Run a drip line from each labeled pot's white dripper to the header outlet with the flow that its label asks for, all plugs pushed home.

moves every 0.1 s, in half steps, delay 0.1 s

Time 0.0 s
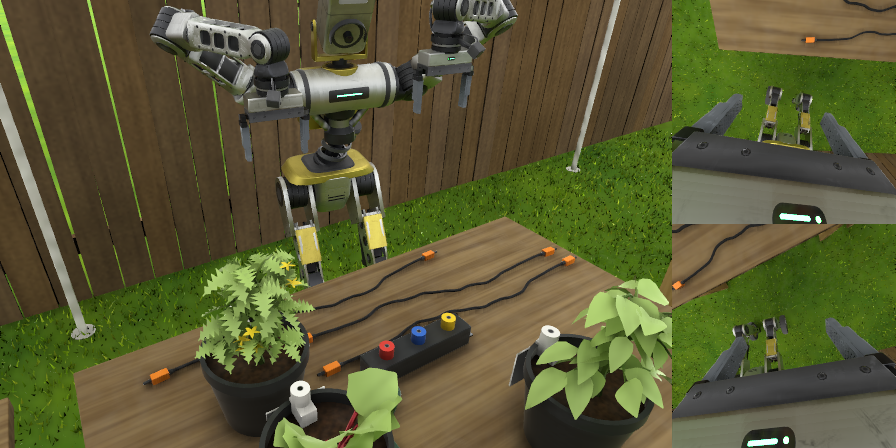C530 R469597490500600500407500464110e412542534 L560584525500600500407500464110e602541583

hold
R500494500 L500494500
R500480500e500482500 L500480500e500482500
R500464500e500464500 L500464500e500464500
R500452500e500454500 L500452500e500454500
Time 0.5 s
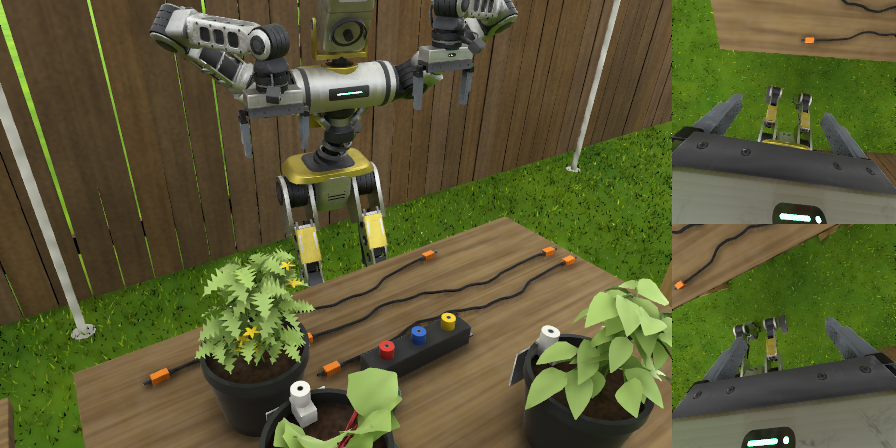C530 R469594490500600500407500464110e412540534 L560581525500600500407500464110e602540583

R500450500e501454502 L500450500e498454501
R500454500e501456502 L500454500e498456501
R500466500e499460498 L500466500e502460499
R500482500e497474497 L500482500e504474499
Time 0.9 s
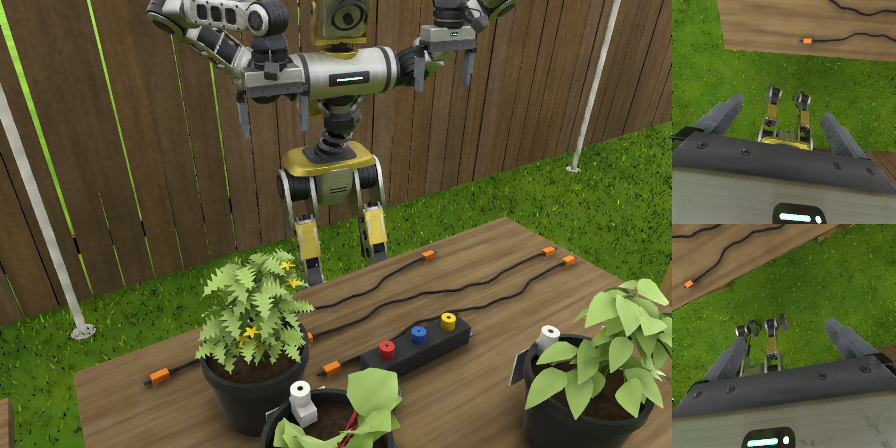C530 R469584490500600500407500464110e412531534 L560570525500600500407500464110e602530583

Re499490498
R500502500 L500502500
hold
hold
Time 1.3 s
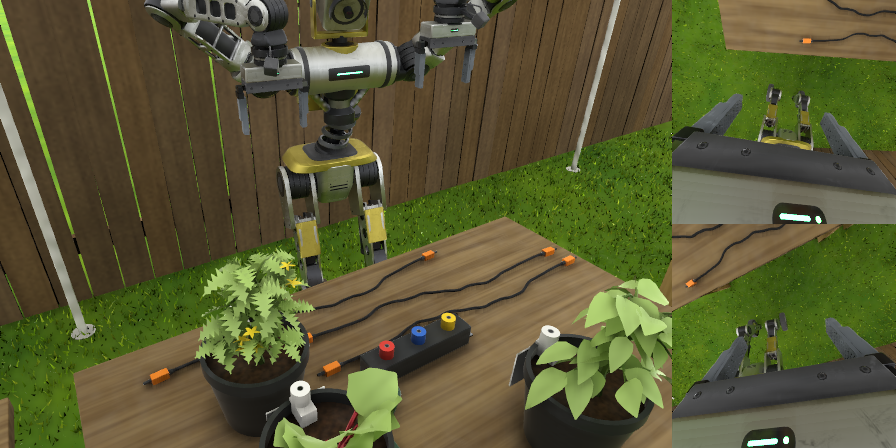C530 R469583490500600500407500464110e412527534 L560569525500600500407500464110e602526583

hold
B500500496
B500500486
B500500474
B500500462
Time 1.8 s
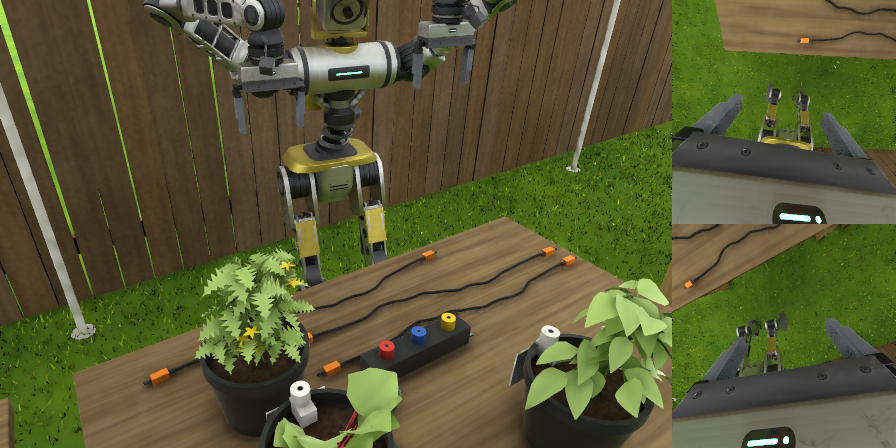C530 R466583491500600500406500467110e411527535 L558569524500600500406500466110e602526581

R498500501 L498500499 B500500452
R496500501 B500500443
B500500435
B500500429
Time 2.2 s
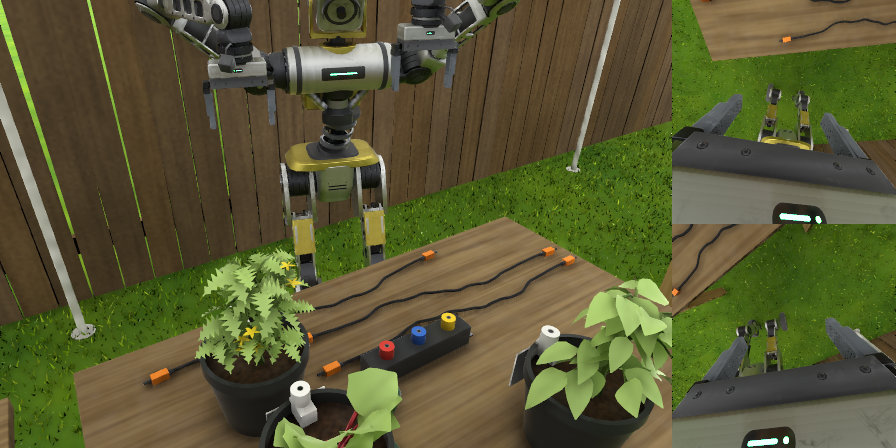C530 R449583497500600500402500481110e402527548 L545569516500600500402500481110e597526567

B500500424
B500500422
B500500421
B500500422
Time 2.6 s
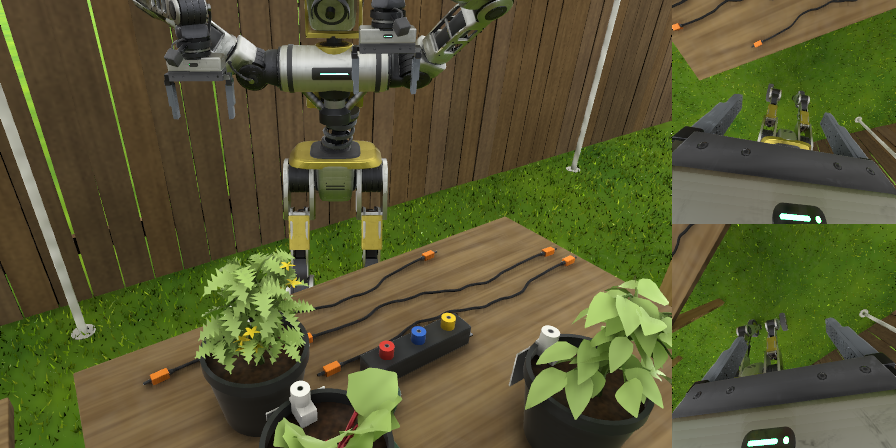C530 R425583512500600500400500504110e391528572 L523569508500600500400500504110e586526546

B500500425
B500500430
B500500437
B500500445
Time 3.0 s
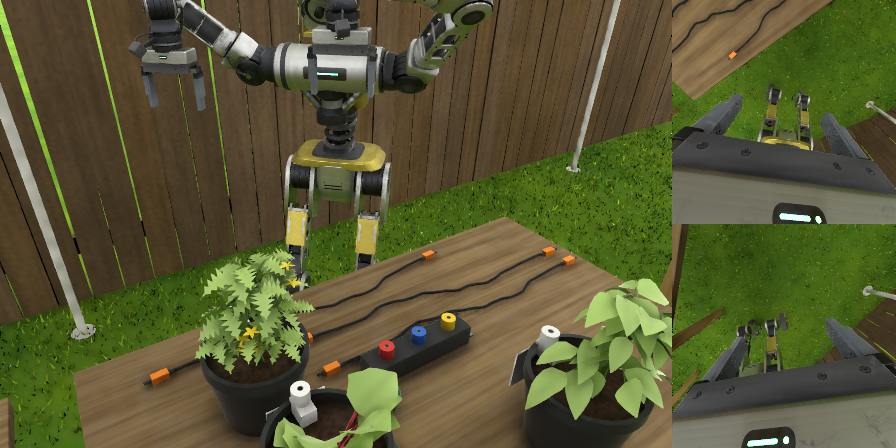C530 R406583530500600500403500526110e386528597 L501569505500600500403500526110e571526528

B500500454
B500500464
R501500498 B500500476
L502500499 B500500488
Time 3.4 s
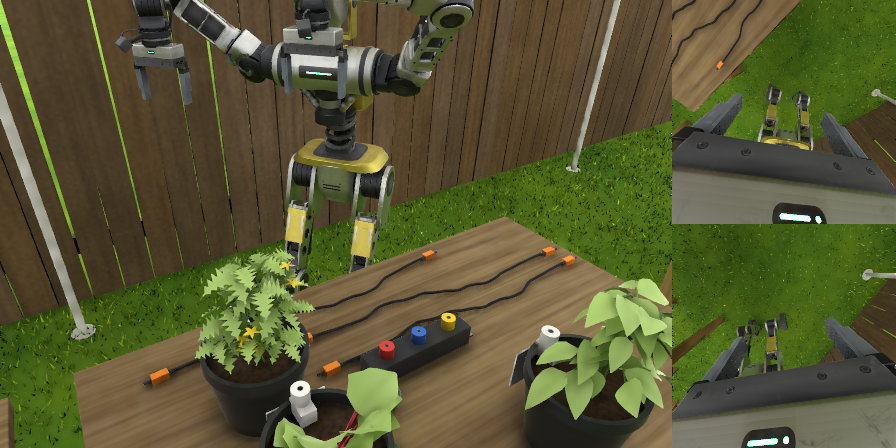C530 R397583543500600500407500538110e386528613 L488569506500600500407500538110e559526519

B503500497
B510500500
B520500500
R499502496 B530500500
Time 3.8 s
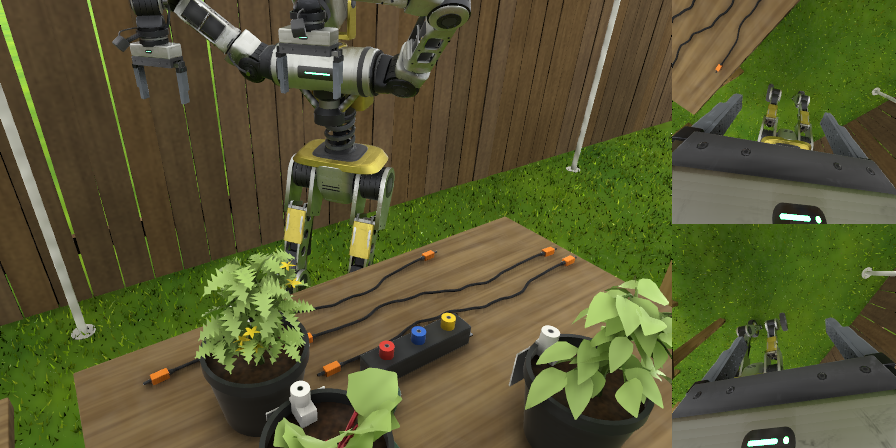C530 R396582543500600500408500539110e386527614 L487569505500600500408500539110e557526516

B539500500
B547500500
B554500500
L499500498 B560500500
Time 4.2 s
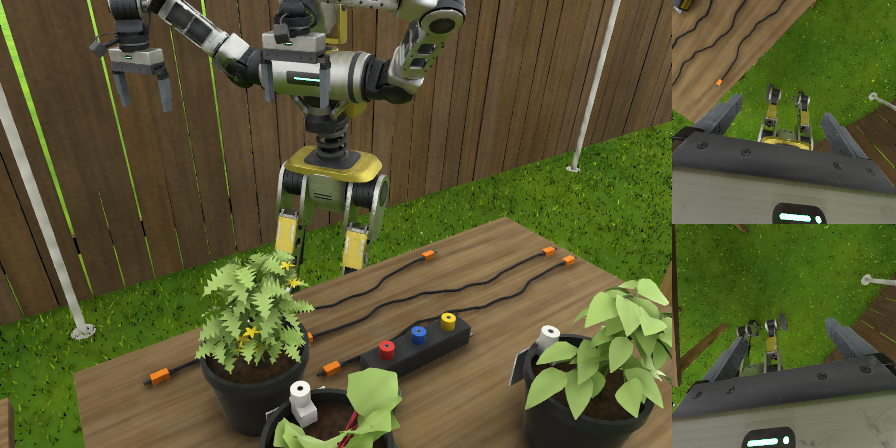C530 R389583525500600500408500539110e380527599 L479569487500600500408500539110e551526502

B565500500
B568500500
B569500500
B569500499
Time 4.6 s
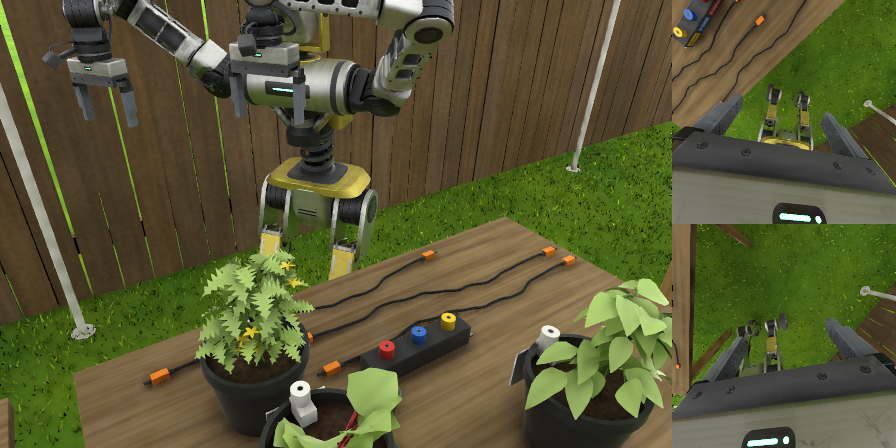C530 R378583499500600500408500539110e369527574 L468569461500600500408500539110e540526476

B567500499
B565500500
B561500500
B555500500
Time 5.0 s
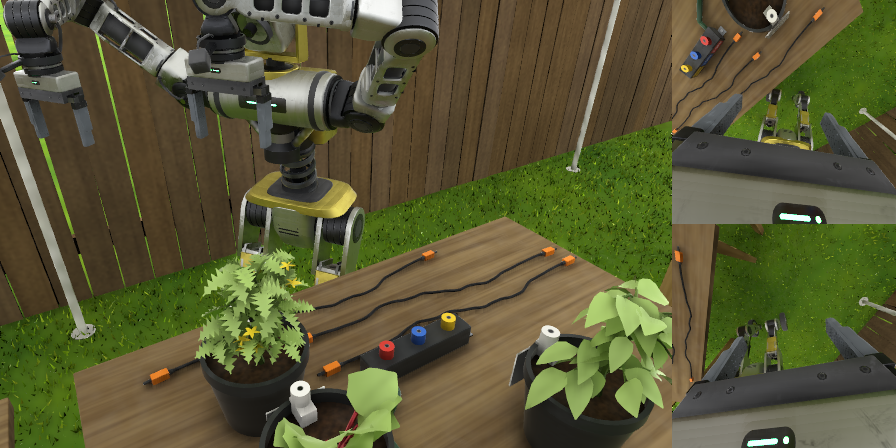C530 R367583472500600500408500539110e358527547 L457569434500600500408500539110e528526450

B548500500
B540500500
B531500500
B522500500
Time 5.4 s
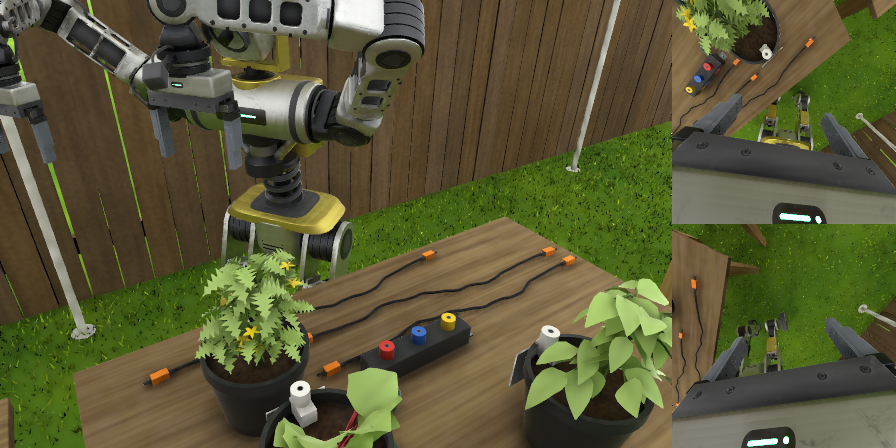C530 R359583454500600500408500539110e349527527 L449569416500600500408500539110e520526430

B512500500
B504500502
B500500508
B499500518
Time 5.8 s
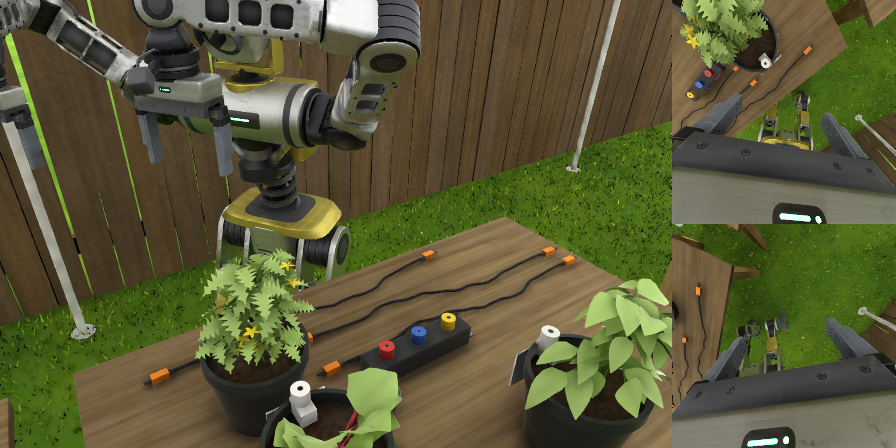C530 R358583450500600500408500539110e347527521 L448569412500600500408500539110e518526424

B500500529
R501500498 B501500539
R501500498 L502500499 B501500548
B500500556
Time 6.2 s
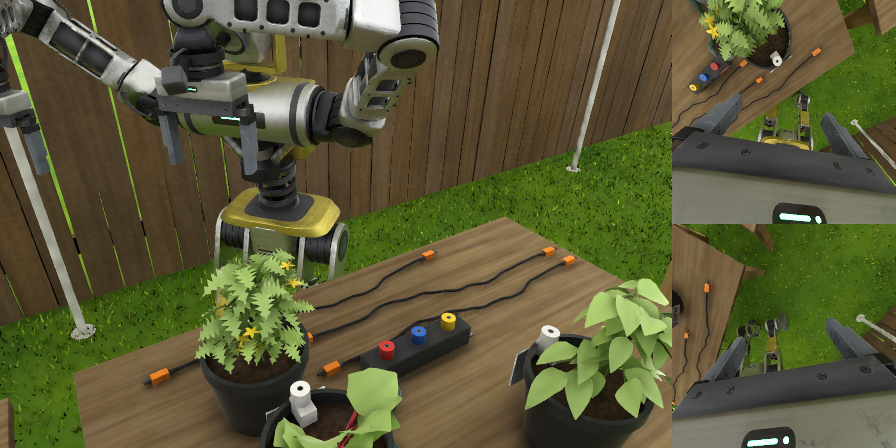C530 R363583442500600500405500531110e347527512 L456569412500600500405500531110e525526429

L502500499 B500500563
B500500569
R502500499 L502500499 B500500575
B500500578
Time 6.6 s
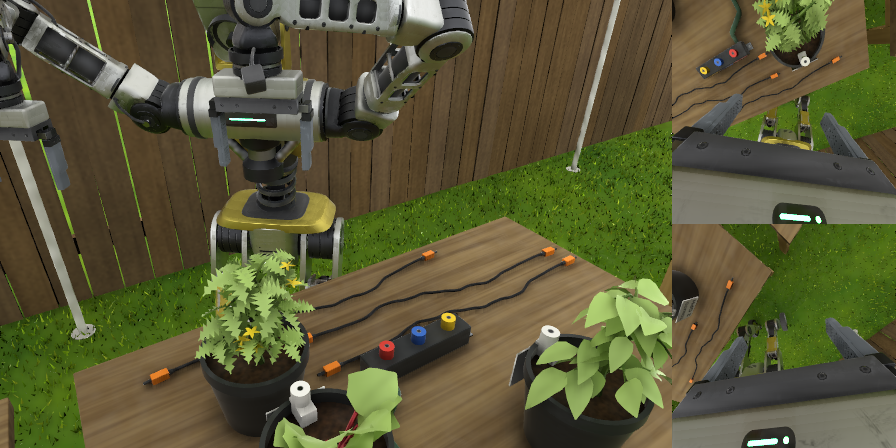C530 R380583423500600500401500511110e349527491 L477569413500600500401500511110e539527442

B500500580
B500500581
B500500581
B500500579
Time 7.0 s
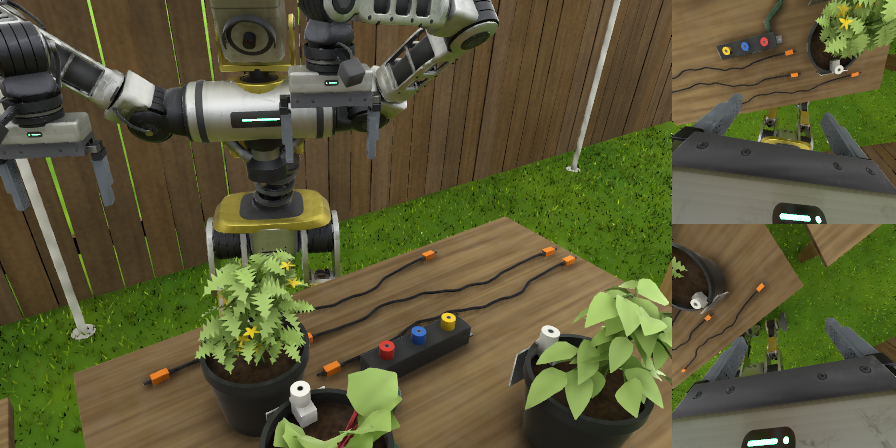C530 R404583406500600500401500487110e357527466 L501569420500600500401500486110e554527463

B500500576
B500500572
B500500566
B500500559
